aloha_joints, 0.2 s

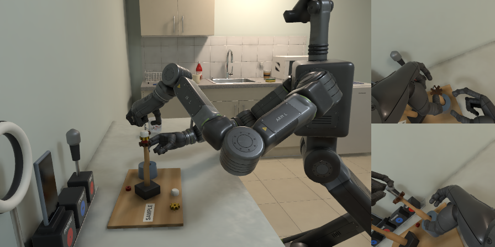R joints 50 -3 -66 72 -12 -24 136, 557 250 94, 16 96 -21, 99 -16 0, 42, tips 15 18 124, 24 75 125, 6 75 125, -10 40 67, -22 39 60. L joints 57 50 -30 104 48 -87 63, 566 302 198, 17 -32 -93, -90 -44 -2, 25, tips 17 -19 107, 17 -73 108, 6 -45 63, -10 -43 56, -22 -42 51. Torso joints 269. Base. Camera 146 1078 453, 32 -91 -27, -95 -33 -1
[1.002, 0.870, -0.528, 1.817, 0.832, -1.527, 1.095, 0.26, 0.017, -0.019, 0.107, 0.017, -0.073, 0.108, 0.006, -0.045, 0.063, -0.010, -0.043, 0.056, -0.022, -0.042, 0.051, 0.871, -0.051, -1.155, 1.250, -0.210, -0.424, 2.373, 0.44, 0.015, 0.018, 0.124, 0.024, 0.075, 0.125, 0.006, 0.075, 0.125, -0.010, 0.040, 0.067, -0.022, 0.039, 0.060, 0.269, 0.000, 0.000, 0.000]

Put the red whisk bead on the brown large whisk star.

[1.063, 0.888, -0.522, 1.725, 0.935, -1.462, 0.825, 0.29, 0.016, -0.017, 0.107, 0.017, -0.076, 0.108, 0.006, -0.043, 0.070, -0.010, -0.041, 0.062, -0.022, -0.041, 0.055, 0.871, -0.052, -1.155, 1.249, -0.210, -0.424, 2.373, 0.44, 0.015, 0.018, 0.124, 0.024, 0.075, 0.126, 0.006, 0.075, 0.125, -0.010, 0.040, 0.066, -0.022, 0.039, 0.060, 0.269, 0.000, 0.000, 0.000]
